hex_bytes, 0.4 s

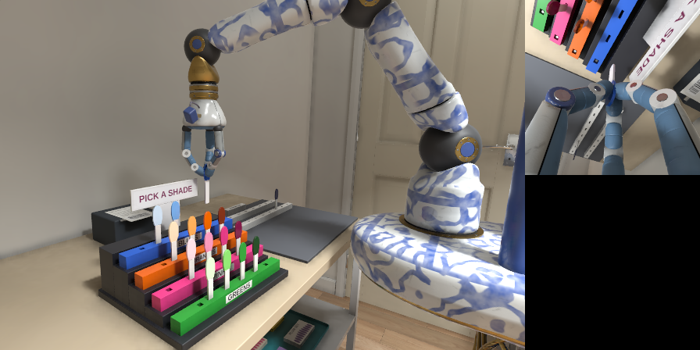R -119 115 673, 2 100 -2, -81 3 59, 0, tips 0 -8 146, 5 6 144, -6 6 144. Base. Camera 325, 0 18 98, 100 -3 0

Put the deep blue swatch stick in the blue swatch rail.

A91745927822800805F05800800800800800800800800800800800800
